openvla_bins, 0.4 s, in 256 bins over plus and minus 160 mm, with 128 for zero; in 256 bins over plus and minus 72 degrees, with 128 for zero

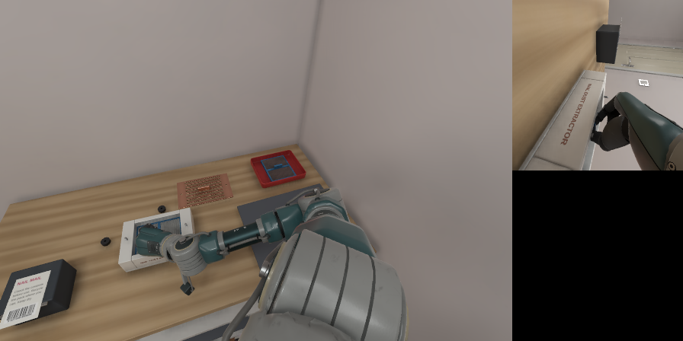R -298 193 712, -24 -14 96, -97 11 -22, 3, tips 15 33 124, 16 57 126, 7 45 63, -10 43 56, -22 42 51. Base. Head -64 44. Camera 692, 0 -72 -69

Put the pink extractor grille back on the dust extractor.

137 94 121 129 129 127 100 128 111 128 127 145 128 128 127 134 128 127 134 129 126 133 128 128 128 128 128
